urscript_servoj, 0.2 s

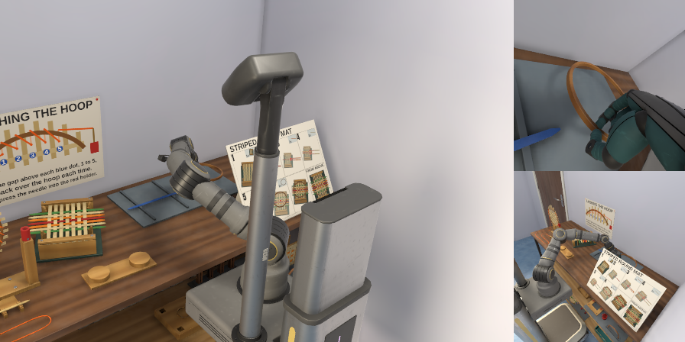R joints -39 58 -71 84 35 43 35, 591 -132 61, 2 -2 -100, 50 -86 3, 0, tips 14 31 90, 16 45 92, 5 34 53. Torso joints 446. Base. Camera -763 869 990, 64 -62 -46, -67 -74 8
servoj([-0.6722, 1.0208, -1.2440, 1.4662, 0.6027, 0.7521, 0.6080])
rq_move(255)
set_thumb([0.014, 0.031, 0.090])
set_index([0.016, 0.045, 0.092])
set_middle([0.005, 0.034, 0.053])
set_torso([0.446])
set_base([0.000, 0.000, 0.0000])

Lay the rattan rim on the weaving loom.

servoj([-0.9136, 0.9946, -1.3664, 1.5831, 0.5441, 0.7212, 0.6754])
rq_move(253)
set_thumb([0.015, 0.036, 0.088])
set_index([0.017, 0.039, 0.089])
set_middle([0.005, 0.034, 0.054])
set_base([0.000, 0.000, 0.0004])
